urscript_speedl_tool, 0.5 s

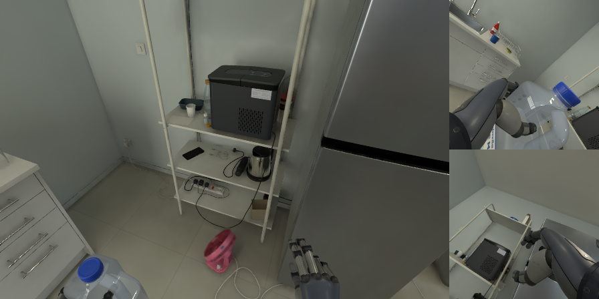R 162 506 257, -9 26 96, -2 -97 26, 58, tips 15 10 124, 24 83 126, 6 84 125, -10 40 66, -22 39 59. L -286 536 209, 25 18 95, 97 0 -25, 61, tips 14 -5 124, 20 -82 125, 3 -82 125, -13 -83 122, -28 -82 109. Base. Head 0 37. Camera 1636, 0 60 80, 100 0 0

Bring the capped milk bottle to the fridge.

speedl(in_tool([0.000, 0.000, 0.000, 0.00, 0.00, 0.00]), a=5) # right
rq_move(101) # right
set_thumb([0.000, 0.000, 0.000]) # right
set_index([0.000, 0.000, 0.000]) # right
set_middle([0.000, 0.000, 0.000]) # right
set_ring([0.000, 0.000, 0.000]) # right
set_little([0.000, 0.000, 0.000]) # right
speedl(in_tool([0.000, 0.000, 0.000, 0.00, 0.00, 0.00]), a=5) # left
rq_move(131) # left
set_thumb([0.000, 0.000, 0.000]) # left
set_index([0.000, 0.000, 0.000]) # left
set_middle([0.000, 0.000, 0.000]) # left
set_ring([0.000, 0.000, 0.000]) # left
set_little([0.000, 0.000, 0.000]) # left
set_base([0.139, -0.020, -0.606])
set_head([0.00, 0.00])
